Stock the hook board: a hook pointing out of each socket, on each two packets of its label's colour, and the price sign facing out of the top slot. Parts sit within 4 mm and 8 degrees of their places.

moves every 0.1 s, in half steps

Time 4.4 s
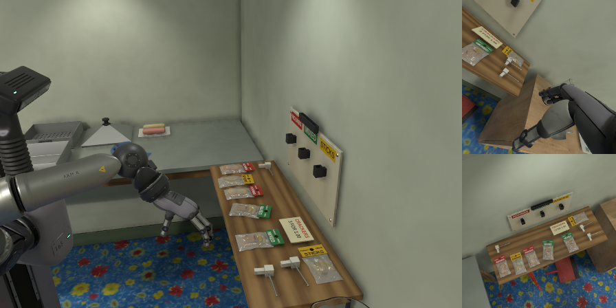C524 R474619411500600500599500483081t513490603i518589604m503590605r489590602e384587381

R499498502
hold
Ri501500500r500491501
Rm501500500r500464495
Ri502500500m502500500r502447473
Rr502458456
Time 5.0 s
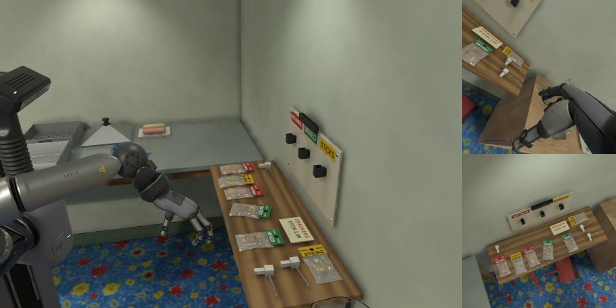C524 R474619411500600500599500483081t513490603i519589604m504590605r489552595e384587381

Rr502482464
Rr501497482
Rr500499494
Rr500500495
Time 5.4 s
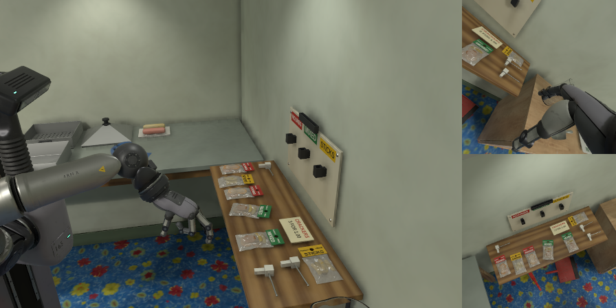C524 R474619411500600500599500483081t513489603i520589604m505590605r492534559e384587381

B502501504
B508505516
B515510533
B522516548
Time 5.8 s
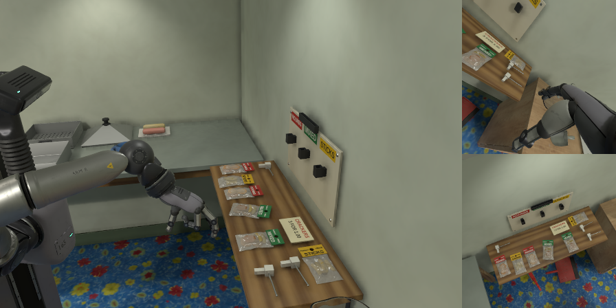C524 R479619417500600500599500488081t513489603i520589604m505590605r491534555e391587384

B528520561
B532523569
B534525574
R499500502 B534525574
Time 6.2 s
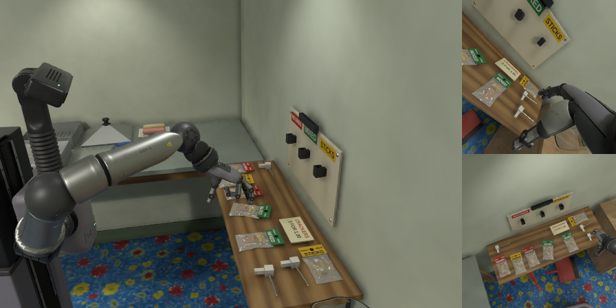C524 R497619445500600500600500504081t513489603i520589604m505590605r491534555e419587401

B532524570
B528521562
B523516550
B516511536
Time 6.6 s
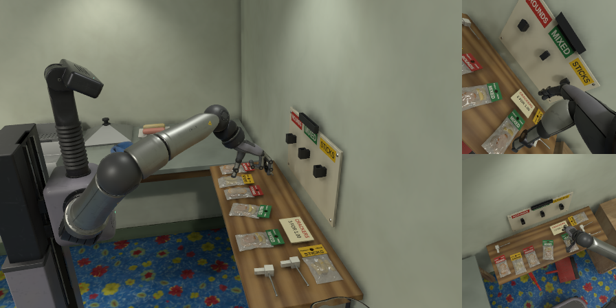C524 R513620486500600500597500524081t513489603i520589604m505590605r491534555e442587421

B508506519
hold
hold
hold
